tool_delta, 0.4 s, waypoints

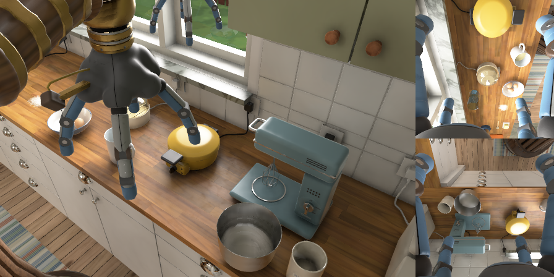R -133 386 443, 0 100 0, -14 0 99, 195, tips 0 -110 179, 109 0 179, 0 109 179, -109 0 179. L -72 445 1091, 0 100 0, 14 0 -99, 195, tips 0 110 179, 110 0 179, 0 -110 179, -110 0 179. Camera 1850, 0 65 76, 100 0 0

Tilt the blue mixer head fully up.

R499500568500500500500 L501500569
